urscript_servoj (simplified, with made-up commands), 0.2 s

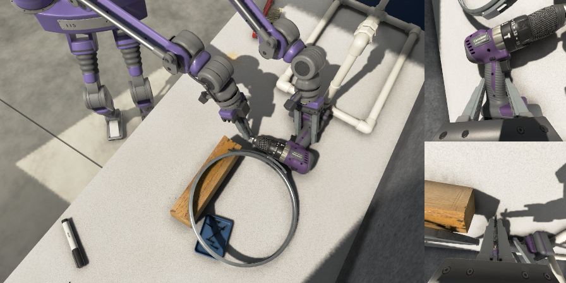R joints -43 75 92 -2 56 -8, 580 416 43, 32 36 -88, -76 65 0, 5. L joints 36 57 112 19 60 89, 617 589 31, 46 7 -89, -68 -62 -40, 40. Torso joints 287. Camera 1011 191 927, -43 12 -89, 21 98 3
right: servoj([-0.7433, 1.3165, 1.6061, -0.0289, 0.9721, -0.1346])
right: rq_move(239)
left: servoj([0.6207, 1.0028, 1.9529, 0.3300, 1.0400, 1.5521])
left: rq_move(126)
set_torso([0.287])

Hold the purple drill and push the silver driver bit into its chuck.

right: servoj([-0.7454, 1.3479, 1.5775, -0.0236, 0.9605, -0.1337])
right: rq_move(111)
left: servoj([0.6194, 1.0198, 1.9493, 0.3348, 1.0592, 1.5377])
left: rq_move(158)
